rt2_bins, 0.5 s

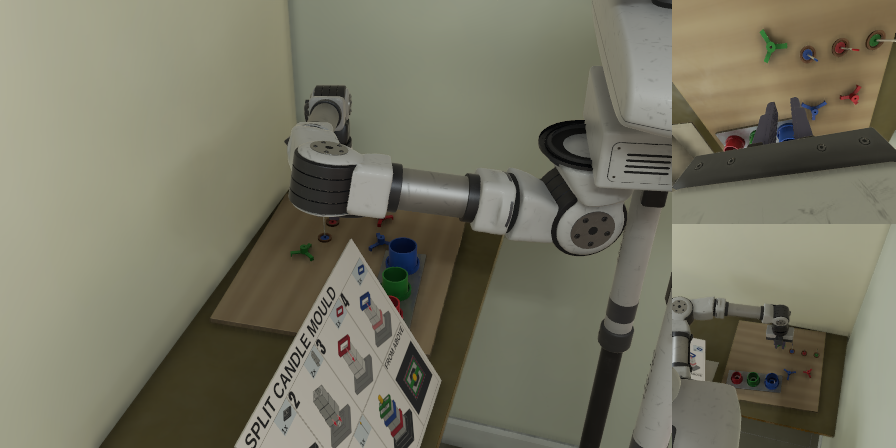R 644 -286 125, -1 1 -100, -7 -100 -1, 20. Base. Camera 392 994 988, 16 -81 -57, -98 -17 -4

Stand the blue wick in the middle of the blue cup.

0 154 88 119 128 128 128 210 128 128 128
